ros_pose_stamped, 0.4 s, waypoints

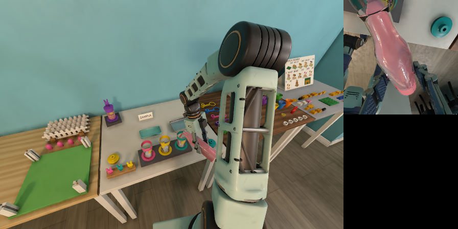R 396 -102 146, -32 -25 -92, 62 -78 0, 58. Base. Camera 3 122 740, 74 -12 -66, -16 -99 0
pose: {position: {x: 0.3964, y: -0.1018, z: 0.1462}, orientation: {x: 0.924, y: 0.322, z: -0.194, w: 0.067}}
gripper: {position: 0.0577}
base: {forward: 0.0000, left: 0.0000, turn_left: 0.000}

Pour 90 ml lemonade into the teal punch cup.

pose: {position: {x: 0.3961, y: -0.1018, z: 0.1489}, orientation: {x: 0.923, y: 0.321, z: -0.200, w: 0.069}}
gripper: {position: 0.0448}
base: {forward: 0.0000, left: 0.0002, turn_left: 0.000}
